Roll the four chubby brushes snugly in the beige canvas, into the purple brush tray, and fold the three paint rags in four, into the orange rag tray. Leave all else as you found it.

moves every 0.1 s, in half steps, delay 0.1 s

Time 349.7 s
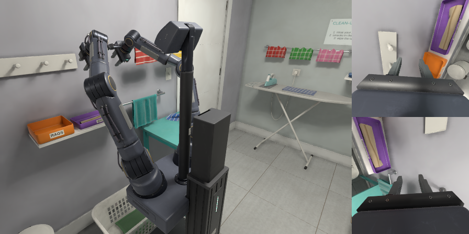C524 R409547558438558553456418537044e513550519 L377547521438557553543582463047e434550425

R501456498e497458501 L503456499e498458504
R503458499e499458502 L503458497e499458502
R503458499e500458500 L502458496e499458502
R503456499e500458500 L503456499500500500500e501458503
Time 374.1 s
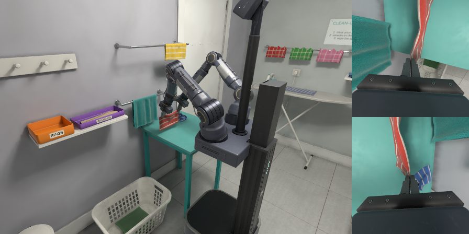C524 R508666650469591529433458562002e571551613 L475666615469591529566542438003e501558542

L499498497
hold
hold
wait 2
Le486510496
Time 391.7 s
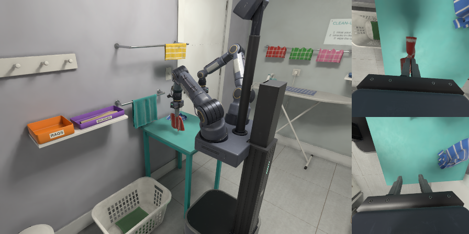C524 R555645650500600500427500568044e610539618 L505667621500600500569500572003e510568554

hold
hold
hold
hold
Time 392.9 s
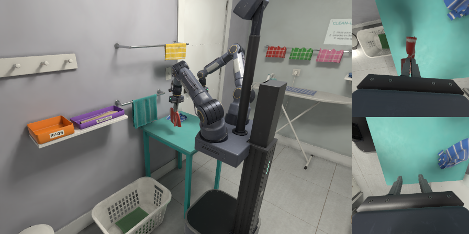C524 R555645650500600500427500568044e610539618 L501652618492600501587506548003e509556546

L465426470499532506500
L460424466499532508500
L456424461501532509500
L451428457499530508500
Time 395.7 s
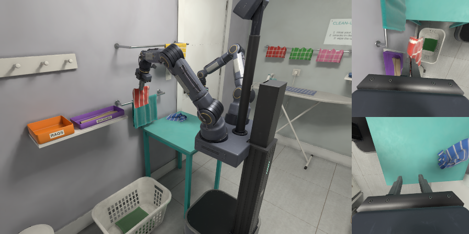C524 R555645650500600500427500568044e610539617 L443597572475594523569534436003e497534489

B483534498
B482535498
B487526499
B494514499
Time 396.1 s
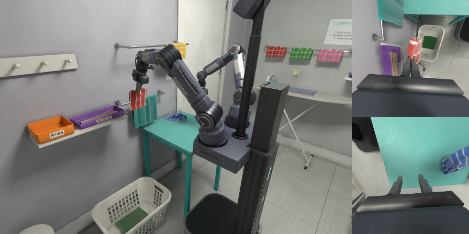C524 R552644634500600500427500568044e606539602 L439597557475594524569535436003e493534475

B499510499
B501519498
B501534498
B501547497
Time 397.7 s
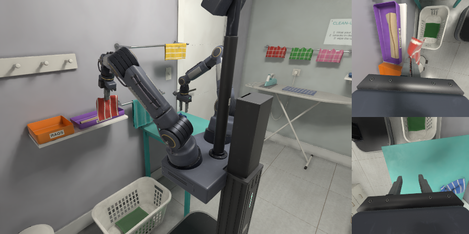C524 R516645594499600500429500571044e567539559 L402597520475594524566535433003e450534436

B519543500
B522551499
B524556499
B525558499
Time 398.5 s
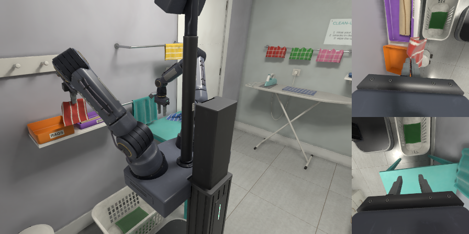C524 R475645576500600500429500571044e528539543 L360597503476594524566534433003e411534419

B511525500
B506514500
hold
hold
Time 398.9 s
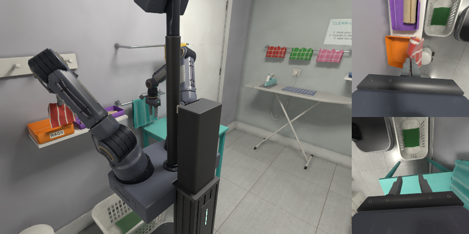C524 R463645571500600500429500571044e517539538 L348597497476594525566534433003e399534414

hold
hold
L499500497
hold
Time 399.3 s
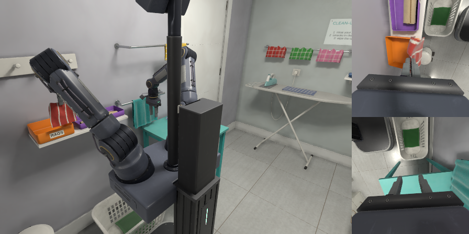C524 R463645571500600500429500571044e517539538 L349597498476594524566534433003e399534414

hold
hold
hold
hold
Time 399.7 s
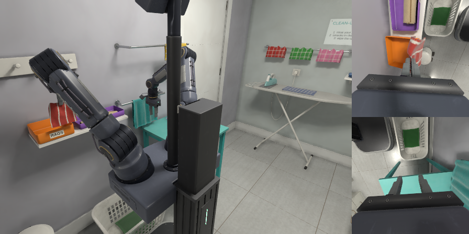C524 R463645571500600500429500571044e517539538 L349597498476594524566534433003e399534414

hold
hold
hold
hold
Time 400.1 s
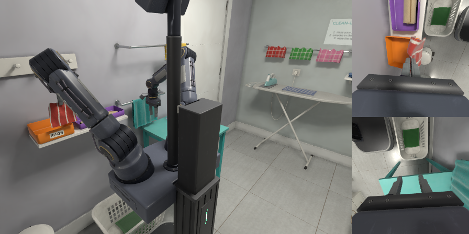C524 R463645571500600500429500571044e517539538 L349597498476594524566534433003e399534414

hold
hold
hold
hold
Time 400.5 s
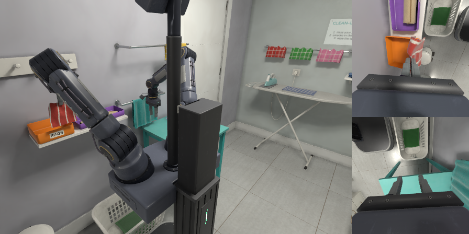C524 R463645571500600500429500571044e517539538 L349597498476594524566534433003e399534414

L487496505503500503500
L471494512506500507500
L459494515506498507500
L451494518506498507500
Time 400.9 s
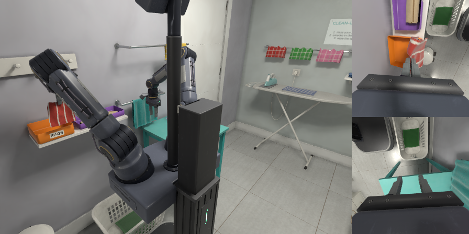C524 R463645571500600500429500571044e517539538 L345597500473593527565538434003e398535416

L444496524506498507500
L441500527508500508500
L439504526508500508500
L437510525506498507500
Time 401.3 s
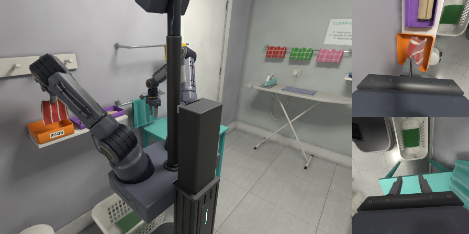C524 R463645571500600500429500571044e517539538 L334596505469590530564543437003e394539421

L438518528506498507500
L442526529508500508500
L448534525508498508500
L456542522508498508500
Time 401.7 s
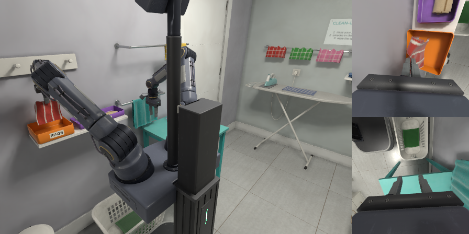C524 R463645571500600500429500571044e517539538 L321600511465588533563548439003e388547428

L468546519508498508500
L477544514508500508500
L485538509506500507500
L491532507506498507500
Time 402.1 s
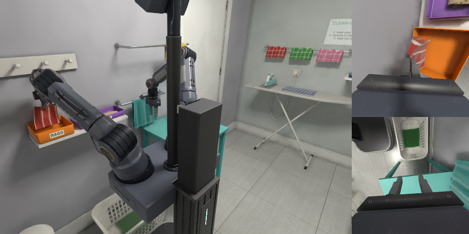C524 R463645571500600500429500571044e517539538 L313610516461584537561554442003e384553431

L498518504
hold
hold
hold
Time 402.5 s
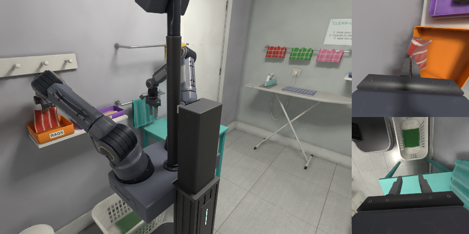C524 R463645571500600500429500571044e517539538 L311615517458582539560558444003e383554432

L501498498
hold
hold
hold
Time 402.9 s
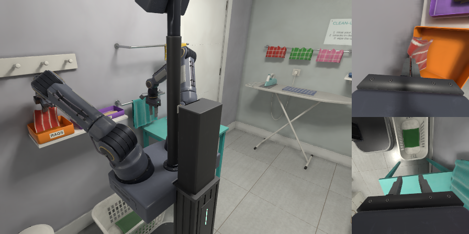C524 R463645571500600500429500571044e517539538 L311615517458582539560557444003e383555432

hold
hold
hold
hold
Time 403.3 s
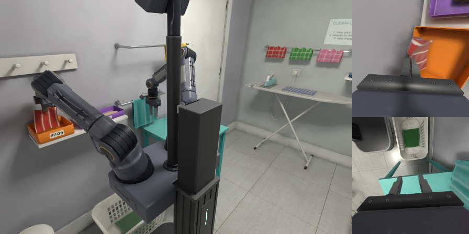C524 R463645571500600500429500571044e517539538 L311615517458582539560557444003e383555432

hold
hold
L495500507503500503500
L490504513506500507500
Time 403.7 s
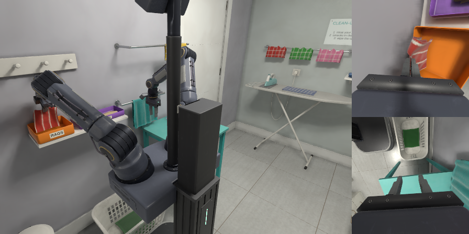C524 R463645571500600500429500571044e517539538 L311615517458582539560558444003e383555432

L487506516508500508500
L487506514506500507500
L491506507505500504500
L497506501
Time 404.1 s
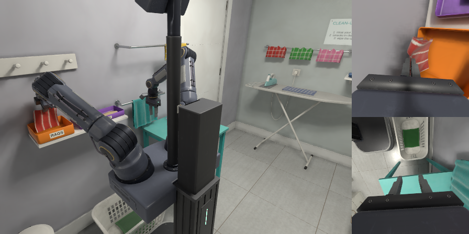C524 R463645571500600500429500571044e517539538 L308616520454578543557563447003e382557434

L501508498
L503510497
L508508492497500497500
L515504485495500496500
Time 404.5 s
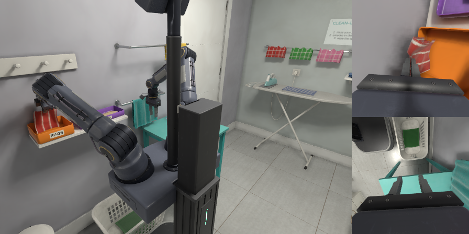C524 R463645571500600500429500571044e517539538 L308618520454578543557563447003e382557433

L519502482495500496500
L519502482494500493500
L518504484494500493500
L520506485494500493500
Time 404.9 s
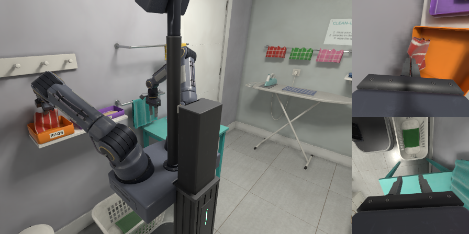C524 R463645571500600500429500571044e517539538 L311619517457581540559558445003e383555432

L521512481492500492500
L522518479491500490500
L523524477491500490500
L521524481491500492500
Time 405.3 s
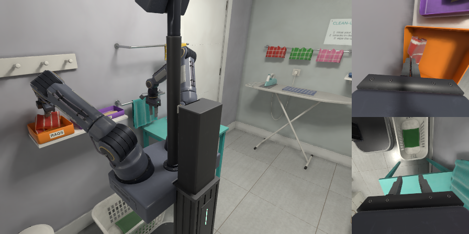C524 R463645571500600500429500571044e517539538 L316623513463586535563551442003e383554431

L514514487494500493500
L507504494
hold
hold
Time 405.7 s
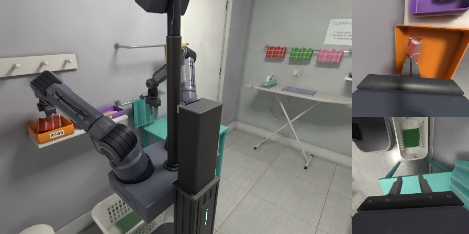C524 R463645571500600500429500571044e517539538 L318626511466588532565547440003e383555430

hold
L503500497
L510510491495500496500
L516518483492500492500
L519524480491500490500
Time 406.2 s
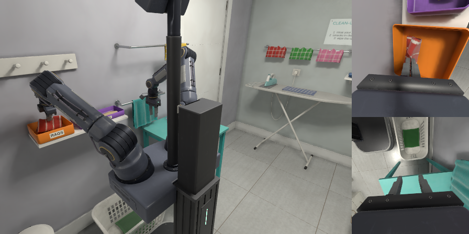C524 R463645571500600500429500571044e517539538 L319627510468590530566544439003e383555430

L522524479490500489500
L521524481490500489500
L521524481491500490500
L521524481491500490500
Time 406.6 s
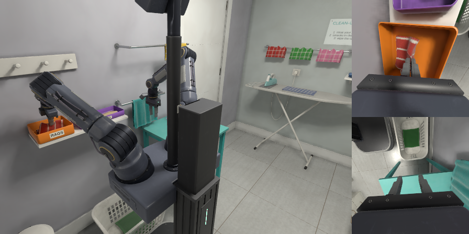C524 R463645571500600500429500571044e517539538 L323632506475594524569535436003e382556431

L521524481490500489500
L519522482491500492500
L514518487492500492500
L514516487492500492500
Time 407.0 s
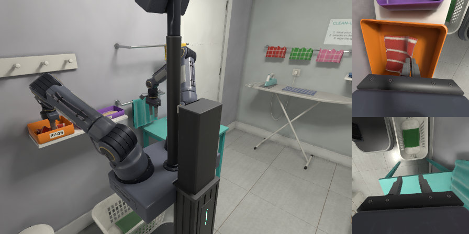C524 R463645571500600500429500571044e517539538 L327638503481597518571526434003e382557431

L514516487493500491500
L514516487492500492500
L512516488492500492500
L508510492
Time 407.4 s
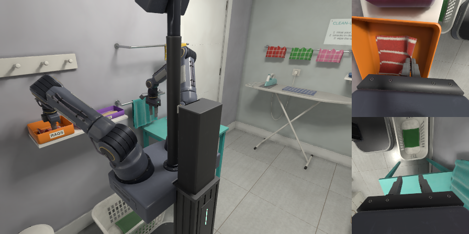C524 R463645571500600500429500571044e517539538 L329642500487598512572518433003e381559432

L503502497
hold
hold
L501498498499500497510
L501496498497500497517
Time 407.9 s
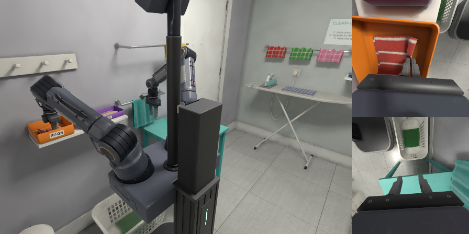C524 R463645571500600500429500571044e517539538 L330642500488599511572516433003e381559433

hold
L503494499498500499525
L501494498499500497500
hold
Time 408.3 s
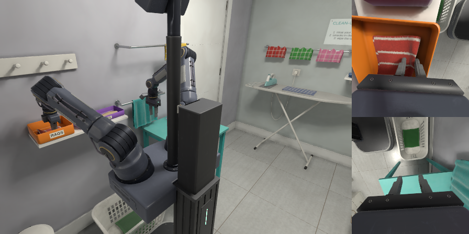C524 R463645571500600500429500571044e517539538 L330642500490599509573513433028e380560434

L501496498498500499500
L501492498
L503490499
L501488498
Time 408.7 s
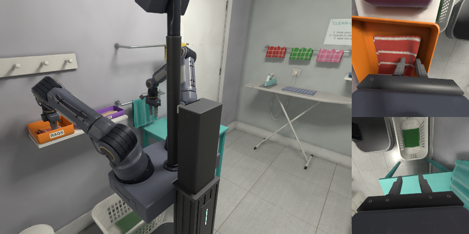C524 R463645571500600500429500571044e517539538 L330641500491599508573512433028e380561434

L501476498504500502500
L500464500505500504500
L501458498506500507500
L500456500506502507500
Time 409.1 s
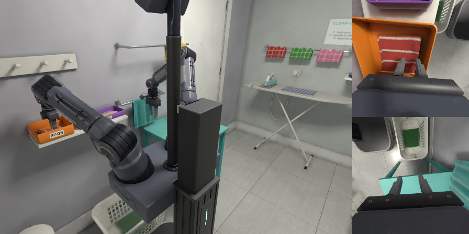C524 R463645571500600500429500571044e517539538 L330636500490599510573514433028e381558433

L500454500506500507500e506484485
L502458501505500504500
L501472498
hold
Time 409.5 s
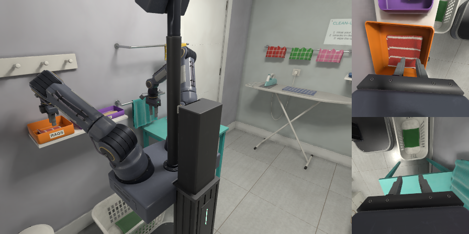C524 R463645571500600500429500571044e517539538 L329627500485598514572520433028e383554430

L501498498
hold
R501492498502500501500 L503498497501500503500
R487464494507500505500 L514488493504500506500
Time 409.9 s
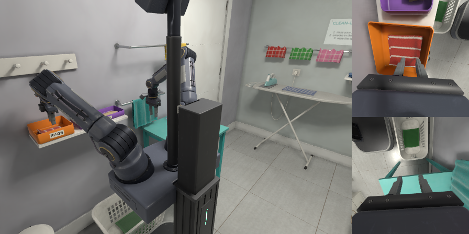C524 R463645571500600500429500571044e517539538 L329626500485598514571521433028e384553429

R473434491510500511500 L529476488508500508503
R465416489512500514500 L539466484510500511500
R465414489512500514500 L546460485510500511500
R465416491513500514500 L549452488510500511500
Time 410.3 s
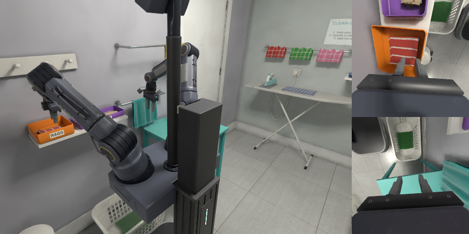C524 R456629570491599508430488570044e521532529 L337620498477595521570531435029e390543421

R465418489514500513500 L549446493509500508503
R465416489512500512500 L550436495509500508500
R465416489512498514500 L550430500510500511500
R465416491513498514500 L550422504510500511500
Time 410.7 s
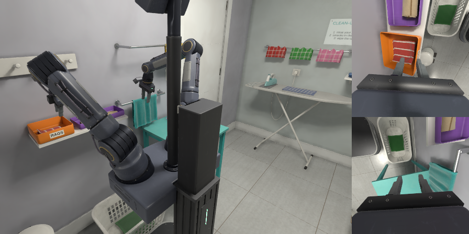C524 R450614568483597517431476569044e523529523 L346609497472592527567539437032e397536415

R465414489513500514500 L549416508509500510500
R465416489512500514500 L545412513509502510503
R465416491512500514500 L543408516509502510500
R466416492514500513500 L540408519510500511500
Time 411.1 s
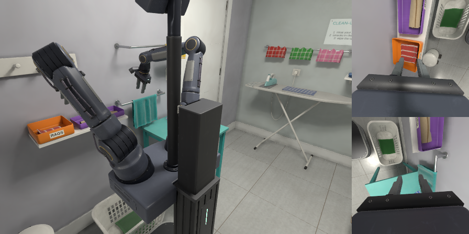C524 R442595566473593525434463565044e526526517 L356591499465587533563549440035e407529409

R465414489514500513500 L539406521510500511500
R468416488514500513500 L537404525509500508500
R465414489513500514500 L535400526509500508500
R465414489512498514500 L531402529510500511503
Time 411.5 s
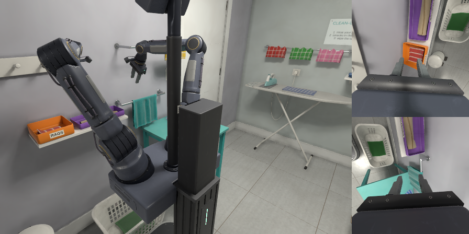C524 R434577565465587535438450561044e527524514 L364571504458582540560557444035e413526406

R465414489512498514500 L529406530510500511500
R465414489513500514500 L528406532510500511500
R467416490513500514500 L525410528510500511503
R467414490514500513500 L522412529510500511500
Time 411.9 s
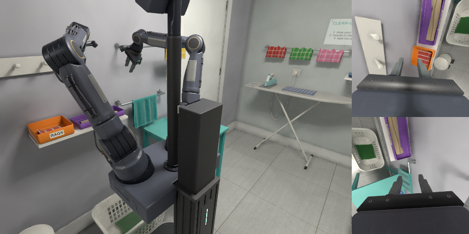C524 R427559563456579542443439556044e526524513 L369551511452575546555566449039e415524409

R465414489514500513500 L520416528510500511500
R464412489513500514500 L519420528510500511500
R466414488512500514500 L518426525510500511500
R467412486513498514500 L516432524510500511503
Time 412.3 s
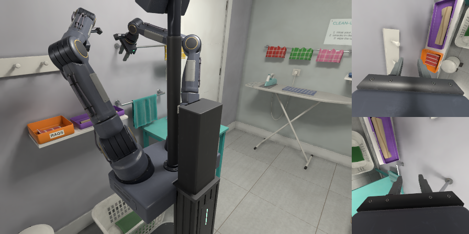C524 R418539561448569550450428549044e520524513 L374531518446567552549575454039e417524417

R468414488513498514500 L512438523510500511500
R468414488514500513500 L509446519510500511500
R470420489512500512500 L508454517509500510500
R482450492508500508500 L505472509506500507500
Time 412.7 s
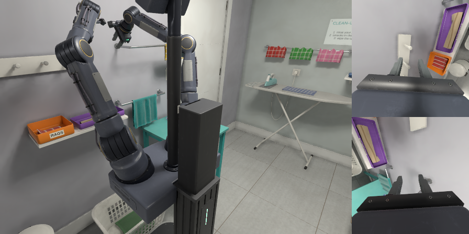C524 R411521559442559556457419541044e513524513 L376520523441559556543581460042e419524422

R494482498 L504490502
hold
hold
hold
hold
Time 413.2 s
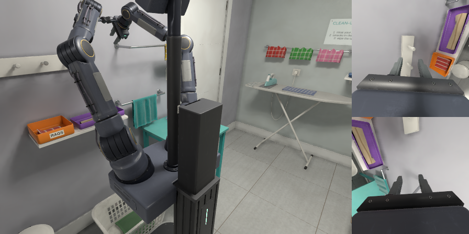C524 R410519559441558557458418540044e511524513 L376519523441557557542582461042e419524422

hold
R503498497
hold
R503500497
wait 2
B499497500
